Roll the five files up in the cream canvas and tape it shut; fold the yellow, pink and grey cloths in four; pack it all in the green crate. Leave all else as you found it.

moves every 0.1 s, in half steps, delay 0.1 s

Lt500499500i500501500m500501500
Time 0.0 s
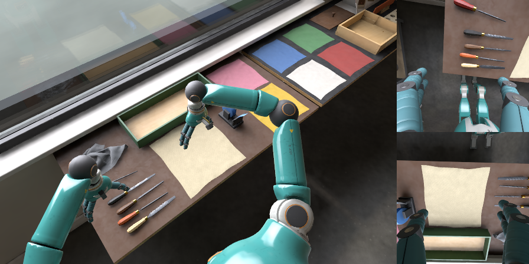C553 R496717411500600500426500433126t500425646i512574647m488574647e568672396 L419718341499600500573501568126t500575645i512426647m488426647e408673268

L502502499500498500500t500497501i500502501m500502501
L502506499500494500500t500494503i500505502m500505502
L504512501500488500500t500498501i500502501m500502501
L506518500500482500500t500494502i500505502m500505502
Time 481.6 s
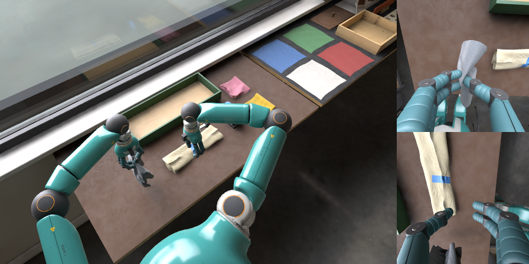C553 R491739407500600500562500421035t500473646i512526647m488526647e564680393 L433728386500600499579500561000t500507643i512491645m488491645e396678321

hold
hold
hold
hold
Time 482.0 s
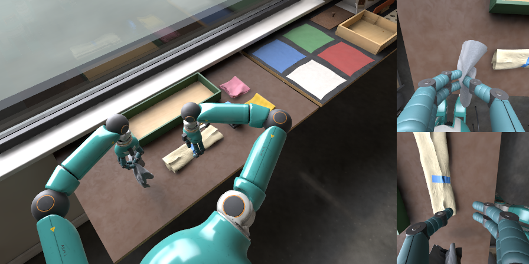C553 R491739407500600500562500421035t500473646i512526647m488526647e564680393 L433728386500600499579500561000t500507643i512491645m488491645e396678321

hold
hold
hold
hold
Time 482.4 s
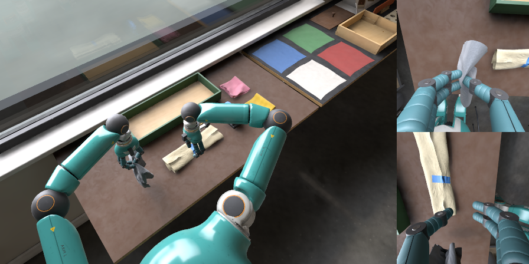C553 R491739407500600500562500421035t500473646i512526647m488526647e564680393 L433728386500600499579500561000t500507643i512491645m488491645e396678321

hold
hold
hold
hold
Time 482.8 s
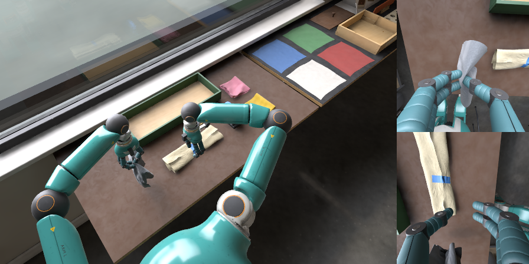C553 R491739407500600500562500421035t500473646i512526647m488526647e564680393 L433728386500600499579500561000t500507643i512491645m488491645e396678321

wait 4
B500499500
B501496500
B502493500
B503489500
B503486500
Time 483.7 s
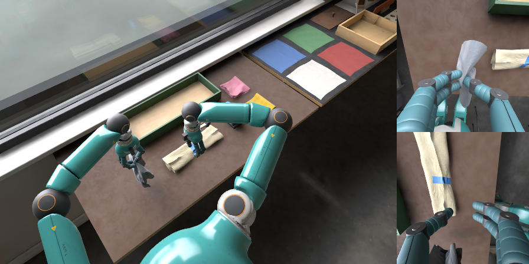C553 R492739409500600500562500421035t500473646i512526647m488526647e565680395 L434728387500600499579500561000t500507643i512491645m488491645e397678322

B504483500
B505481501
B506478501
B506475500
